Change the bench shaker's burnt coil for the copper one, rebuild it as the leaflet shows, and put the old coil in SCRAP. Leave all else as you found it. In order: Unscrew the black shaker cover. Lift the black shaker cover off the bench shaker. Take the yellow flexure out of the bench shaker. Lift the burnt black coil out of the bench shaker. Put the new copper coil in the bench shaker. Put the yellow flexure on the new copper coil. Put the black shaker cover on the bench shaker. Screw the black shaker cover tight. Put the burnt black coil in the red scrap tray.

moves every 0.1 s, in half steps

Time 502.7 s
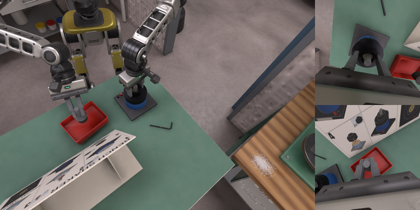C561 R441660324520582446406500465017e362605376 L489665357501600500423501436050e521601421

L500500498500614502500e504510502
L500500500500614502500
L500500500500614502500e504504504
L500500500500612502500
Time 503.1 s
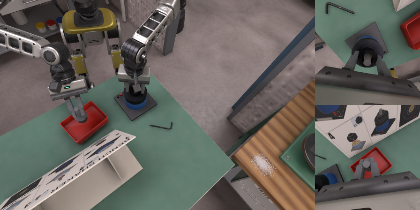C561 R441660324520582446406500465017e362605376 L489665357501600500402501518050e521603421

L500500500500612502500
L500500500500612502500e504508502
L500500500500612502500
L502500498500612500500
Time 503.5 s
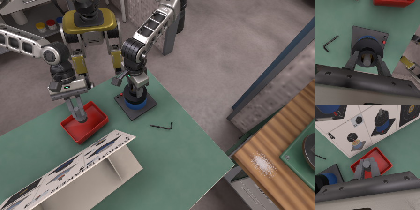C561 R441659324520582446406500465017e362605376 L489665357500600499448501586050e522605421

L502500498502614500500e498504498
L502500498502614500500
L502500498500612500500
L502500498500612500500e500506498
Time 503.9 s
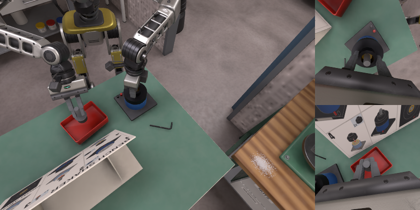C561 R441659325520582446406500465017e362605376 L489665357500600500531500595050e522607421

L502500498500612500500
L502500496500612500500e498502498
L502500496500612500500
L502500496498612500500
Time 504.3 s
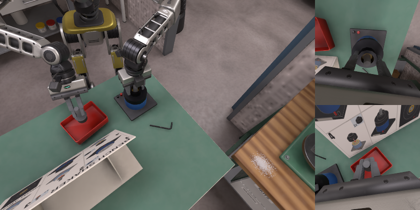C561 R441659325520582446406500465017e362605376 L489665357499600501592500539050e522608421

L502500496498606500500e500500500
L500500496498566500500
L500500496498522500500
hold
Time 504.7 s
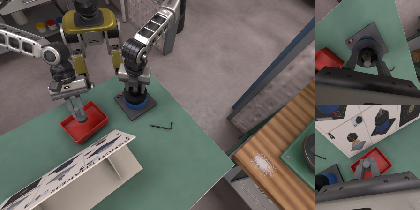C561 R441659324520582446406500465017e362605376 L489665357500600501599500489050e522608421

hold
L500500496498500500513
hold
hold
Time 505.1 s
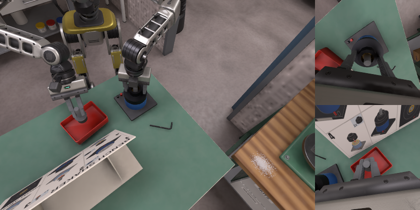C561 R441660324520582446406500465017e362605376 L489665357500600500599500489063e522608421

hold
L500500500500476500500
L500500500500432500500
L500500500500402500500
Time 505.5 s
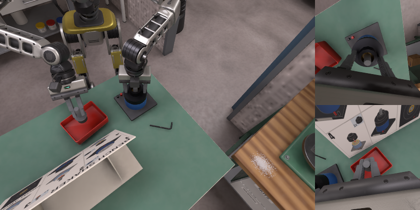C561 R441660324520582446406500465017e362605376 L489665357500600500599500513063e522608421

L500500500500394500500e498494498
L500500500500394500500
L500500500500394500500
L500500500500394500500e498494498
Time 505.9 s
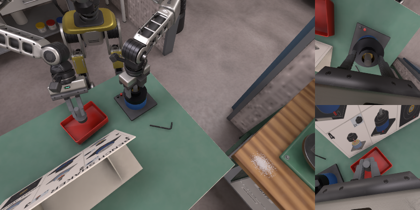C561 R441660324520582446406500465017e362605376 L489665357500600500559500580063e522607421

L500500500500394500500
L500500500500394500500e498490500
L500500500500394500500
L500500500500394500500
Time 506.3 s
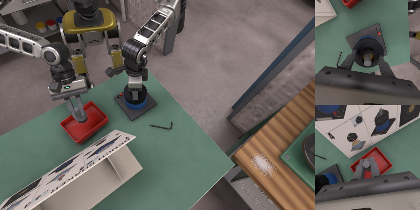C561 R441660324520582446406500465017e362605376 L489665357500600500483500599063e522605421

L500500500500394500500e498492500
L500500500500394500500
L500498500500394500500
L500500500500394500500e498492500
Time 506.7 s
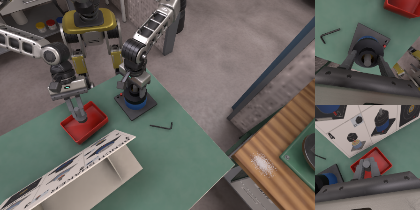C561 R441660324520582446406500465017e362605376 L489665357500600500417501556063e522604421

L500500500500394500500
L500500500500394500500
L500500502500394500500e498490500
L500500502500394500500
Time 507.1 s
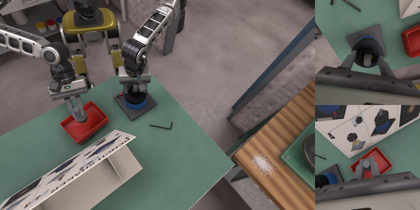C561 R441660324520582446406500465017e362605376 L489665357501600500402501478063e521603421

L500498500500394500500
L500502500500408500500e498492502
L500502500500438500500
L500500500500466500460
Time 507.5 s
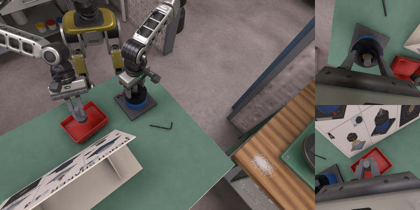C561 R441660324520582447406500465017e362605376 L489665357500600500436501423063e521601421

L500498500500486500460
L500498500500498500460
L498498498498500500490
L500498498498526500490
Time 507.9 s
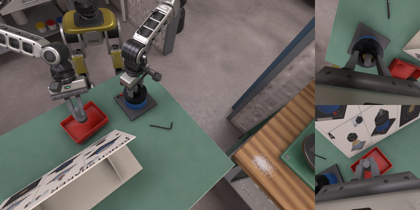C561 R442660324520582446406500465017e362605376 L489665357501600500441501419050e521601421

L500498498500574500490
L500498498500606502500e502506500
L500498498500616502500
L500498500500616500500
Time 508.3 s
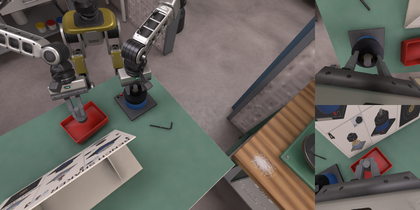C561 R441660324520582446406500465017e362605376 L489665357501600500403501476050e521603421

L500498500500616500500e502506500
L500498500500616502500
L500498500500616502500
L500498500500616500500e502504500
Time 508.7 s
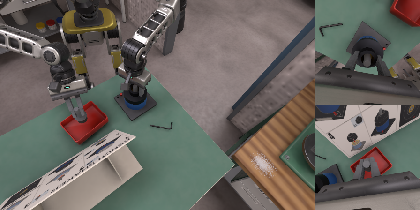C561 R441660324520582446406500465017e362605376 L489665357501600499420501559050e522605421

L500498498502616500500
L502498498502616500500
L502498498502616500500e500506500
L502498498502616500500
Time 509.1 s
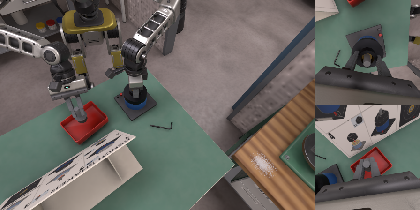C561 R441659325520582446406500465017e362605376 L489665357500600499495501600050e522606421

L502498498502616500500e498502498
L502498498502616500500
L502498498502616500500
L502498496500606500500e498502498
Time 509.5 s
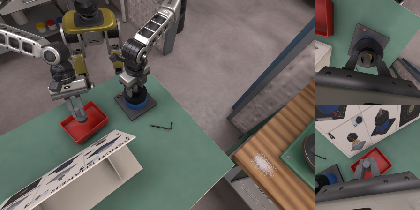C561 R441659324520582446406500465017e362605376 L489665357499600500574501567050e523608421

L502498496500588500500
L502498496500572500500
L502498496500562500500
L502498496500554500500
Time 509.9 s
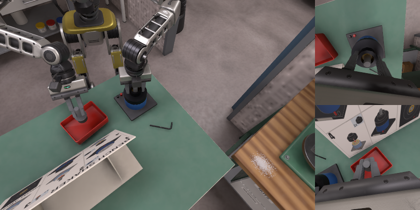C561 R441659325520582446406500465017e362605376 L489665357499600500599500516050e523609421

L500498496500546500500
L500498496500534500500e498494500
hold
hold
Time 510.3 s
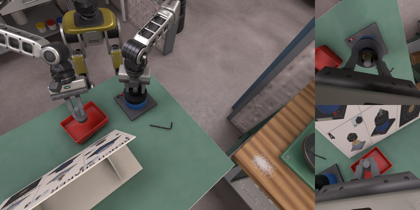C561 R441659324520582446406500465017e362605376 L489665357500600501600500496050e522608421

hold
L500498498498518500500
L500498498498526500500
L500498498500520500500
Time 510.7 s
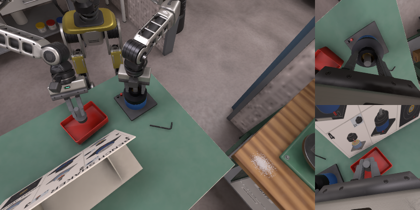C561 R441660324520582447406500465017e362605376 L489665357500600500599500489051e522608421

hold
hold
L500498500500508500529
hold
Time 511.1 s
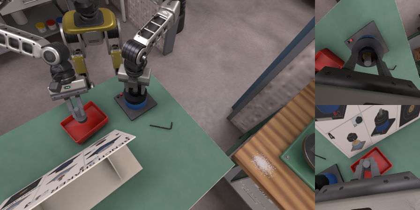C561 R441660324520582447406500465017e362605376 L489665357500600500599500486060e522608420

hold
hold
R500502500 L500498502
R500514500 L500480502500500500500
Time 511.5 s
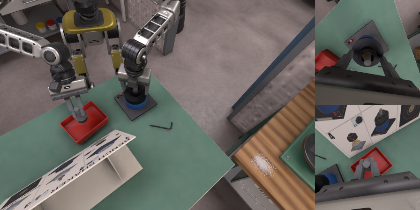C561 R441660324520582446406500465017e362605376 L489665357500600500599500484080e522608420

R500530500 L500458500
R500538500 L500434502
R500540500 L501420508
R500538500 L506416526e510456519
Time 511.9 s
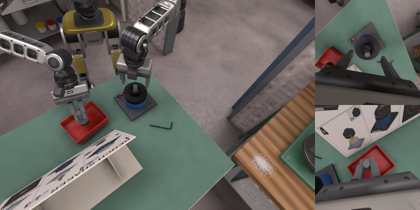C561 R441667324520582446406500465017e363609375 L489652357500600500599500484080e522603421

R500536500 L514422545
R500528500 L522440564
R500522502 L525462578
R500512500 L526478586
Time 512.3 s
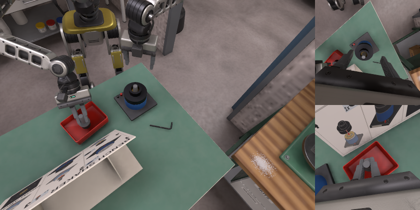C561 R441674324520582447406500465017e363612375 L493638371500600500599500484080e530597431

R500508500 L527490590e551498570
L526498584
L523500572
L517500557
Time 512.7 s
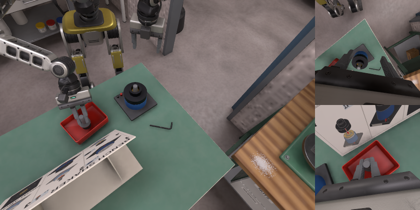C561 R442675324520582446406500465017e364613375 L499637389500600500599500484080e540597446

R500502500502500500540 L512498541
R500502500502500500540 L506498522
R500500500500500500527 L503500506
hold
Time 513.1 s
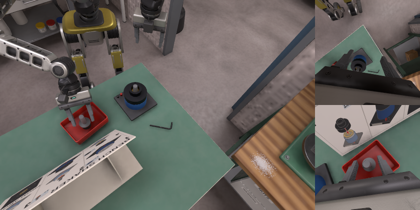C561 R442675324520582447406501465059e364613375 L500636394500600500599500484080e542598450

hold
hold
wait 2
R500480500
R500456500
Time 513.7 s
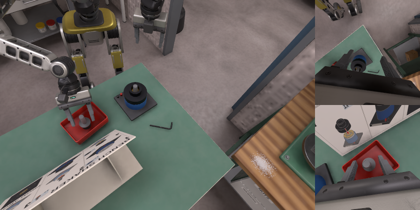C561 R441674324520582447406500465061e363612375 L500637394500600500599500484080e542598450

R498432502
R497420506
R490418519
R479426536
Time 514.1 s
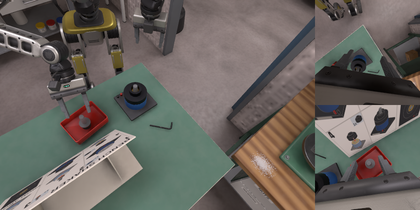C561 R440657326520582447406500465061e360604376 L500637394500600500599500484080e542598450

R470448549
R467472553
R472488547
R479494534e479486508
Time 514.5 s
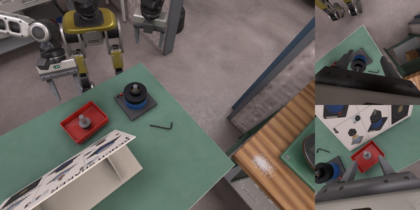C561 R434649337520582447406500465061e352599379 L500636394500600500599500484080e542598450

R490498519
hold
hold
hold
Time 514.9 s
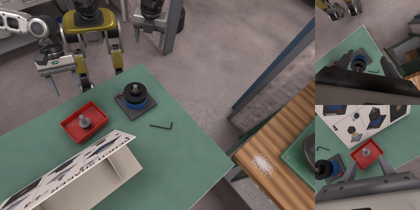C561 R432649339520582447406500465061e350598379 L500637394500600500599500484080e542598450

hold
hold
hold
hold
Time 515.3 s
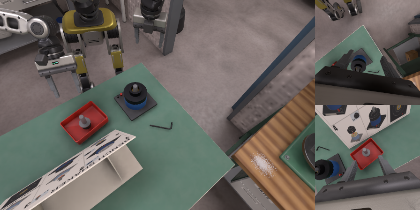C561 R432649339520582447406500465061e350598379 L500637394500600500599500484080e542598450

hold
hold
hold
hold
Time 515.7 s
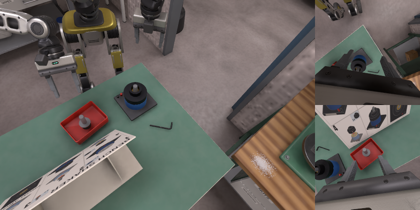C561 R432649339520582447406500465061e350598379 L500636394500600500599500484080e542598450

done
